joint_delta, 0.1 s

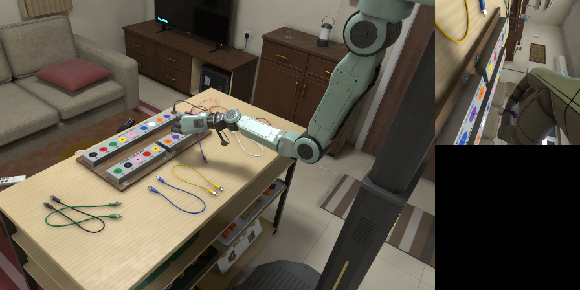R joints 1 3 83 61 -29 -133, 705 63 118, 87 -21 -45, 29 95 12, 0, tips 22 42 129, 25 67 131, 8 54 76, -14 52 67. Torso joints 772. Base. Camera -179 964 931, 49 -65 -58, -76 -64 9

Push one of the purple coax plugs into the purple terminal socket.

R502511483485490509500t500505498i501495497m500500500r500500500 B500500500
